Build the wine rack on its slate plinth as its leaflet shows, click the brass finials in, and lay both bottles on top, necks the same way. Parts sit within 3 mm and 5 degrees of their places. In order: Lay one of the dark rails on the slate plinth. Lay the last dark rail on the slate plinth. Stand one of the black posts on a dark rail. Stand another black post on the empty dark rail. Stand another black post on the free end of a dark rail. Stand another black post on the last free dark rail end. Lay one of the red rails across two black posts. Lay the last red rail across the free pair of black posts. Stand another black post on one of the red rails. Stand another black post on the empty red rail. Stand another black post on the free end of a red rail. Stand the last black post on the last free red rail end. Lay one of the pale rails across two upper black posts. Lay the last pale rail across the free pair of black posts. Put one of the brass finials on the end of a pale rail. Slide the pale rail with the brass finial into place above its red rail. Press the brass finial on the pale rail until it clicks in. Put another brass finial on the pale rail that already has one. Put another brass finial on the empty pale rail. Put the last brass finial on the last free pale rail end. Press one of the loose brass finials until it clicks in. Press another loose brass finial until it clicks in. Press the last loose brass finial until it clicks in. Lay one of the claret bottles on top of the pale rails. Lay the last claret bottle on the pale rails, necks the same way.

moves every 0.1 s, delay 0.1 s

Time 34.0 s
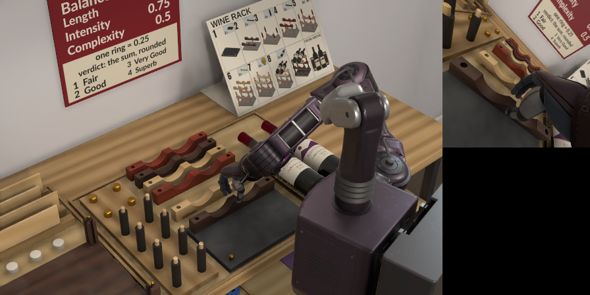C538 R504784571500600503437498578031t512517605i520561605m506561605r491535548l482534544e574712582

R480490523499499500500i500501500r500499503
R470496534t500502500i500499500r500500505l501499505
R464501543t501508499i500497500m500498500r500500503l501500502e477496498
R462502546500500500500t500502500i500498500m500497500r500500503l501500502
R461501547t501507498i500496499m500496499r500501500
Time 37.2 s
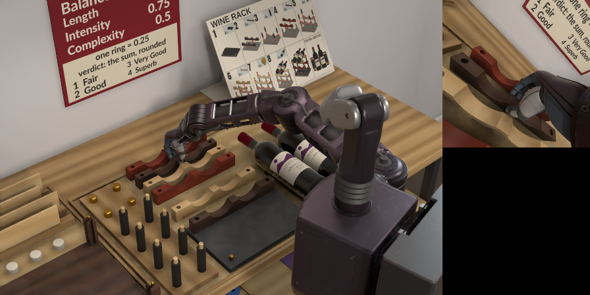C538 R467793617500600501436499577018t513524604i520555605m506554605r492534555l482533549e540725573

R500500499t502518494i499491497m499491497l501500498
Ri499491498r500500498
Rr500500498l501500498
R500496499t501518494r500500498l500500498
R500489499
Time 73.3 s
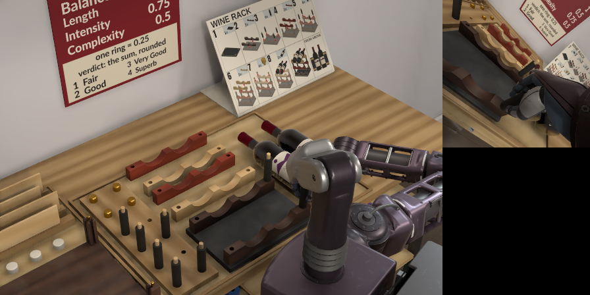C538 R547779564500600501436499577020t513521605i520553605m505555605r492536547l481535543e620726513

R499484500t500495500i500509500m500508500r500498505l501498503
R499472499m500505500r500499504l501498505
R499464499
R496463498r500500502e497500503
R491469498
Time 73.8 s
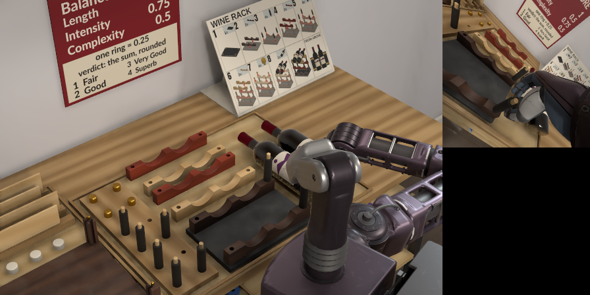C538 R547766564500600502436499577033t513516605i520562605m505562605r492535552l482533548e621726513

R479481496r500500502l500500502
R467492494
R453499491r500500502
R446503489
R442505488499500500500
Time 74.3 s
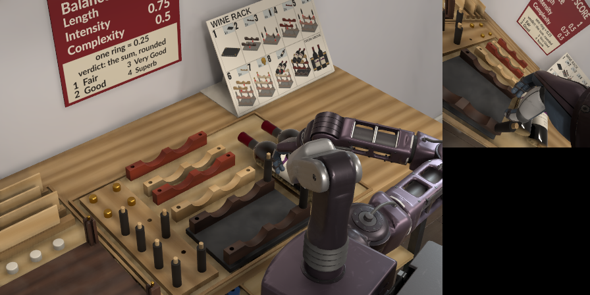C538 R531762561500600502436499577033t513516605i520562605m505562605r492534554l482533550e610722524

R442506488r500499501
R442506488
R442505488
R442505488
R442505488e443492521
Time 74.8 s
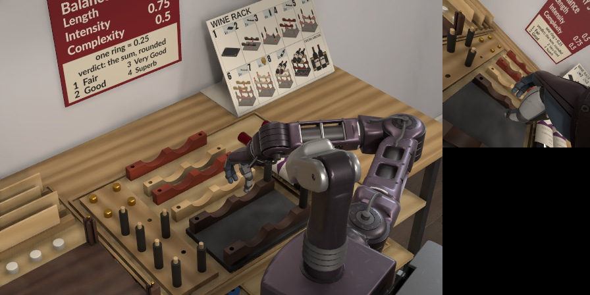C538 R503764556500600500436500577033t513516605i520562605m505562605r492533555l482533550e586718540

R442505487e440490516
R442504487e441493512
R443504488500500500500e443498507
R445504488e445500503
R452507489e451500499
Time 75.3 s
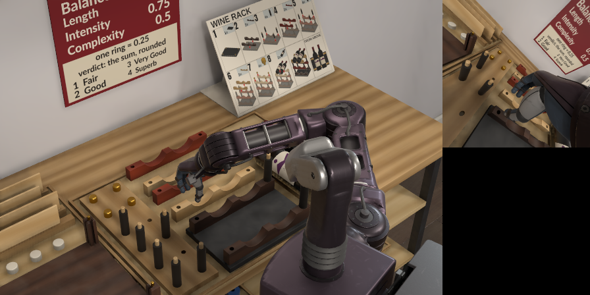C538 R475767550501600500436500577033t513516605i520562605m505562605r492533555l482533550e556715545

R462508491
R476510494
R488510497
R497507498
hold
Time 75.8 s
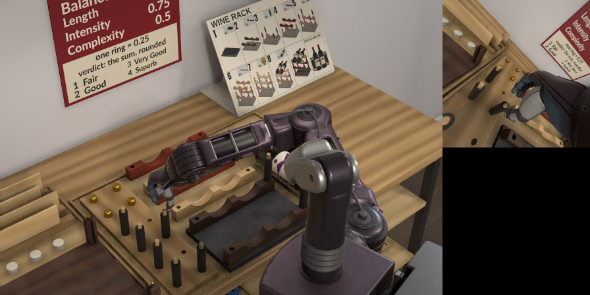C538 R464772548500600500436500577033t513516605i520562605m505562605r492533555l482533550e545717544

hold
hold
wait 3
R501499498
hold
hold
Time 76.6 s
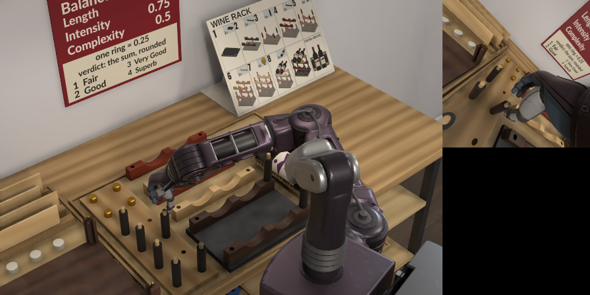C538 R464772547500600500436500577033t513516605i520562605m505562605r492533555l482533550e545717544

hold
R501505499
R501513500
R501523500
R500528499500499500500
R500529498
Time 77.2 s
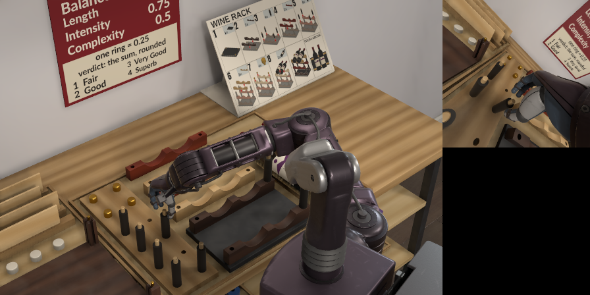C538 R464779548500600500436500577033t513516605i520562605m505562605r492533555l482533550e545720544

R500526498t500505500i500495500m500495500
R500519499
R500512499t500505500i500495500m500495500
R500506499t500505500i500495500m500495500
Rt500504500i500495500m500495500
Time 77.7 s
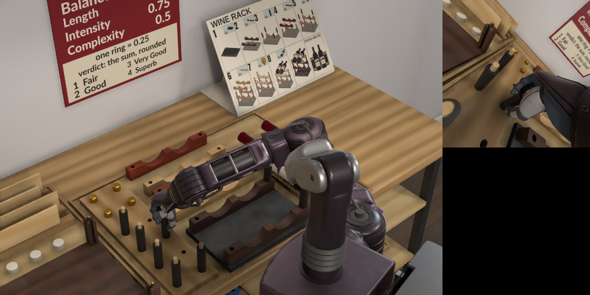C538 R464788548500600500436500577022t513522605i520557605m505557605r492533555l482533550e544725543

Rt500504500i500495500m500495500
Rt500504500i500495500m500494500
Rt499500500i500494500m500499500
Rt500502499i500499499m500498499
Rt500509498i499497499m500496498r500500499
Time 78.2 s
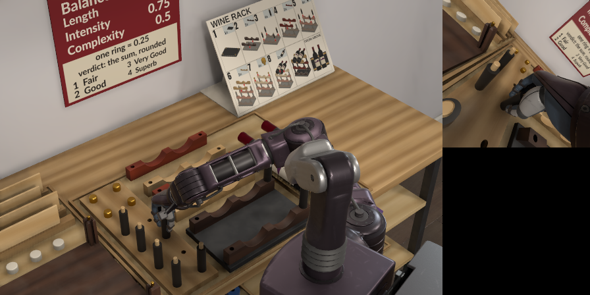C538 R464788548500600500436500577016t513523605i521551606m505553606r492533555l482533550e543725543

Rt501515496i499496498m500494497r500500497l500500498
Rt501513497m500495498l501500498
R501495498i499495498m500494497
R500488498m500493497r500500498l501501498
R503479500r500500498
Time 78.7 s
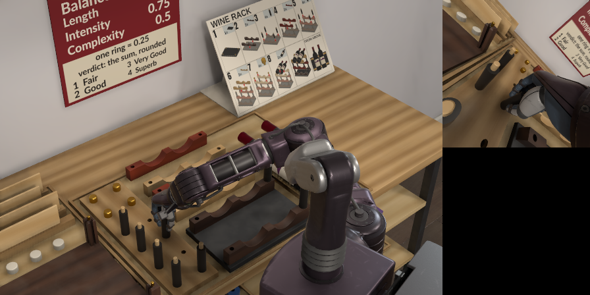C538 R464786548500600500436500577014t513525605i520551605m505552605r492533552l483533548e544724544

R509473502r500500498l500500498
R520469504
R532468508m500494498r500500498l500500498
R537470509
R535474509500501500500t501513496i499494499m500493498r500501498l500501498
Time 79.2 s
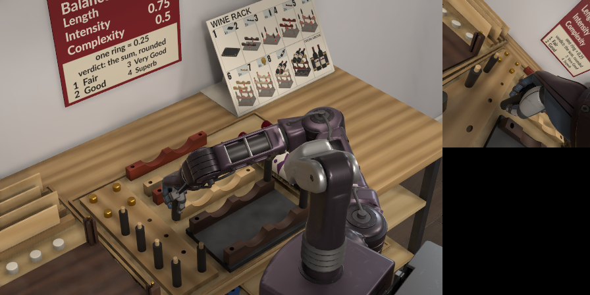C538 R475773551500600500436500577014t513525605i520551605m505553605r492533550l482533545e556718545

R526485506t502515495i499494498m499492497
R516499503t502516495i498493498
R508511501m499491496r499501499l500501499
R503516500t501513496i499494498m500492497
R501513500t501510497i499495498m501493497
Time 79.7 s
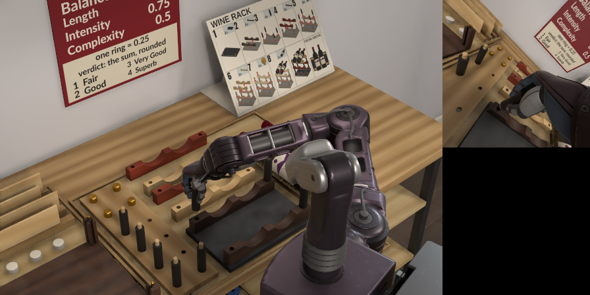C538 R483772553500600500436500577013t513526605i520551605m504552606r491535548l482535543e565718545

Rr500501499
Rt500511497
Ri499495499m500494498r500501499
hold
hold
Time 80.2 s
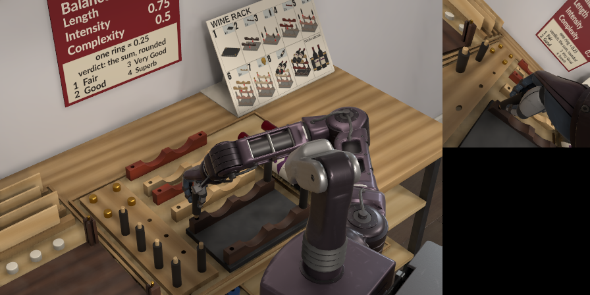C538 R483774553500600500436500577014t513525605i520551605m506553606r491536547l482535543e565719545

hold
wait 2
R500501499
R500503499501500498500
R499504500
R499503500
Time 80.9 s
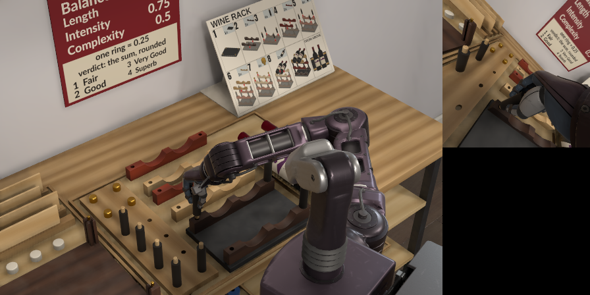C538 R483775553502600501436500577014t513525605i520551605m506553606r491536547l482535543e564719545

R499502499
R500502498
R500502498
R500502499
R500502499
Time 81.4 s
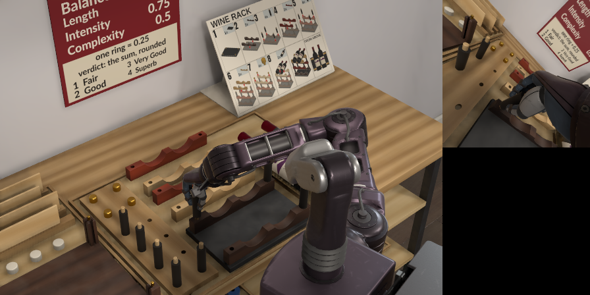C538 R483777553502600501436501577014t513525605i520551605m506553606r491536547l482535543e563720545

R500504499
R500505498e499500501
R500506499e498500500
R499504499e499499501
R500503499
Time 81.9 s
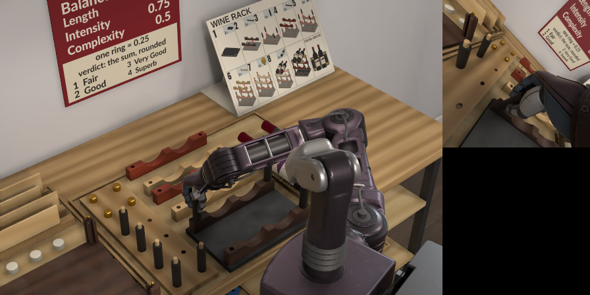C538 R483779553502600501436501577014t513525605i520551605m506553606r491536547l482535543e563720545

hold
Rt501511497m499493497
hold
Rt501509498i500496499m500495498
R500499499t500503500i500499500m500498500
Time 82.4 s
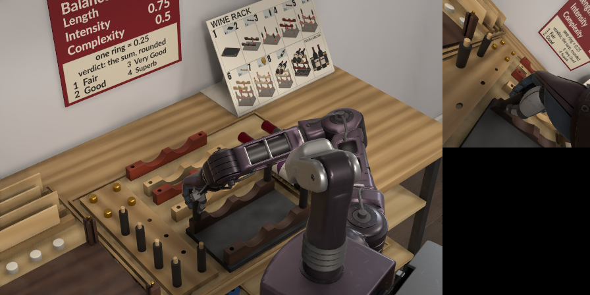C538 R483779553502600501436500577014t513525605i520551605m505552606r491536547l482535543e563720545

Rt500499500i500501500m501501500
Rt500497500i499503500m500504500
R500498499t500495500i500505500m500505500
R500492499500499500500t500491499i500511499m500510499r500500503l500500502
R500483499t500494500i500509500m500507500r500499503l500499503
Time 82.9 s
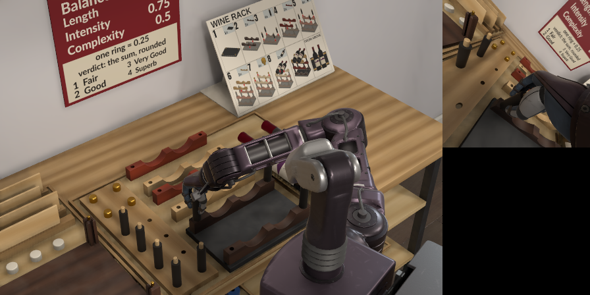C538 R483778553502600501436501577025t513520605i520557606m505558606r491536547l482535543e563719545

R500470499i500505500r500498506l501498505
R500461498m500501500r500500503l500499503
R500459495500498500500r500500503l500500503
R500464492500496500500r500500502l500500501
R501476485500491500500l500500501
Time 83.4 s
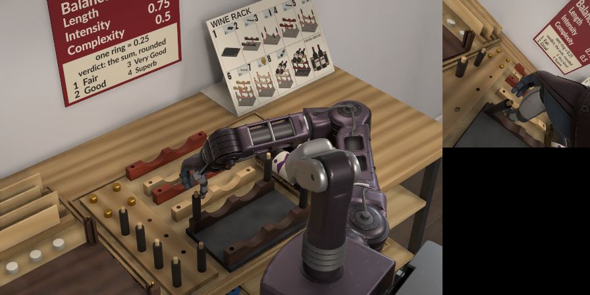C538 R483762552501600501434500575034t513516605i520562606m505563605r492535553l482534548e565714544

R502488479500486500500r500500502l500500501
R503499473500482500500
R503505471500481500500r500500501
R503508470499480500500r500499501l501500501
R502510469499480500500
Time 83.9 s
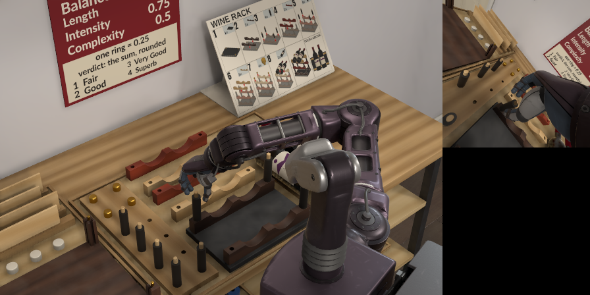C538 R484761541501600501416500554034t513516605i520562606m505563605r492534555l482533549e569714544

R502510469499480500500
R503510470499480500500l500499500
R503510471499480500500e505500499
R503510472499481501500
R502511475500484501500
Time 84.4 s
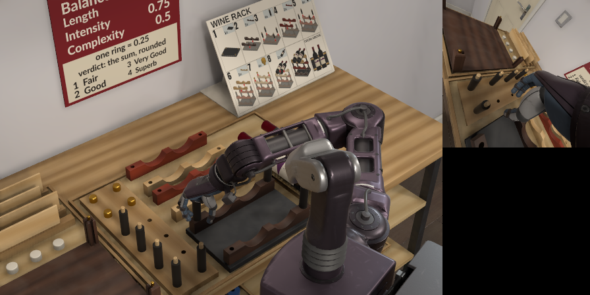C538 R486766527501600500403500523034t513516605i520562606m505563605r492534556l482533550e572715544

R502512479500487500500
R501513486500491500500
R501512491499494500500
R500509496
hold
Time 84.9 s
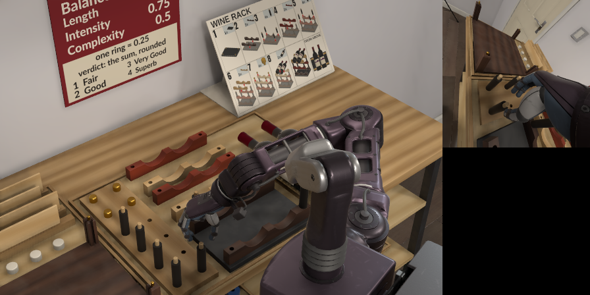C538 R487772521500600500400500509034t513516605i520562606m505563605r492533556l482532550e571718544

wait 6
R499500499
hold
hold
hold
R500506499501500500500
R500513498
R500522498
